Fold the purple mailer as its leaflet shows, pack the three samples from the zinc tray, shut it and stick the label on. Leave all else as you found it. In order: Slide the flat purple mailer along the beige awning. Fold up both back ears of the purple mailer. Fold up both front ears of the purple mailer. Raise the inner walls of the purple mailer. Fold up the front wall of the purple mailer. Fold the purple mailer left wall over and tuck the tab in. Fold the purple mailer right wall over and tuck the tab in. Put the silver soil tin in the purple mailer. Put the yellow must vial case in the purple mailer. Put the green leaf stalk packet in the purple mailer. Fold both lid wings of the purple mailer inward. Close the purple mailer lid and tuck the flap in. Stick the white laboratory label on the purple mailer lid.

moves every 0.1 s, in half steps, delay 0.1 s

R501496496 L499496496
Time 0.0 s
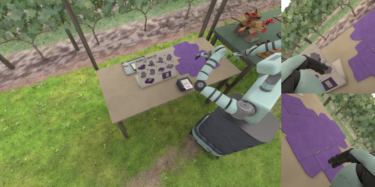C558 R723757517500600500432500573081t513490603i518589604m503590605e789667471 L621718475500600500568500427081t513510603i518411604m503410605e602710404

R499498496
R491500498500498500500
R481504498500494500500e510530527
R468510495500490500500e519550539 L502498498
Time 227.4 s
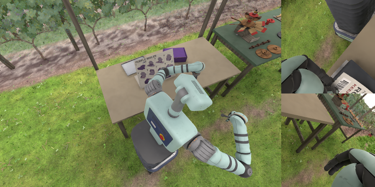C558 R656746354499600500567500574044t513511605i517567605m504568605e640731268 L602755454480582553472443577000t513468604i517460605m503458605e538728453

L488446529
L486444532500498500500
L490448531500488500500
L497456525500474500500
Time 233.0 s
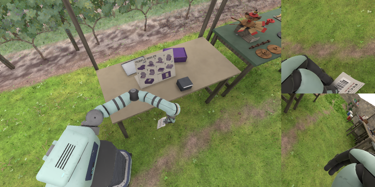C558 R512746222500600500598500521044t513511605i517567605m504568605e450731160 L533739344443582509419443513000t512466604i517459605m503457606e476702380

B475510492
Lm501505498 B471511491
B468512491
B464514489
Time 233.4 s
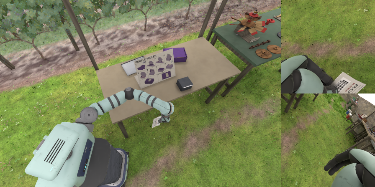C558 R499747224499600500598500519044t513511605i517567605m504568605e437731164 L524740345443582510420443515000t512467604i517459605m503458606e468702382

B461516488
B458517487
B455518487
B452519486
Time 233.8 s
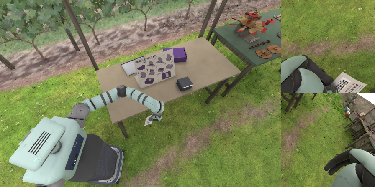C558 R480746228500600500599500515044t513511605i517567605m504568605e416731170 L509739349444582512420443518000t512467604i517459605m503458606e455702387

B449520485
B447521484
B445522483
B443523482
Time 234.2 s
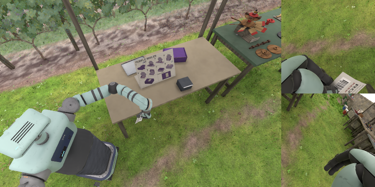C558 R455746235500600500599500510044t513511605i517567605m504568605e389731180 L490739353445582515421443522000t512467604i517459605m503458606e439702395

B440524482
B438525481
B437526481
B436526480
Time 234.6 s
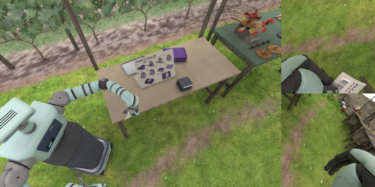C558 R426746244500600501600500505044t513511605i517567605m504568605e358731192 L468739360446582518422443526000t512467604i517459605m503458606e420702404

B434527480
B432527480
B432527479
B431528479
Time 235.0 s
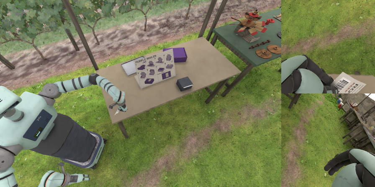C558 R396746255500600501600500498044t513511605i517567605m504568605e325731208 L445740369447582521424443531000t512467604i517459605m503458606e399702416

B431528479
B431528479
B431528479
B430528479
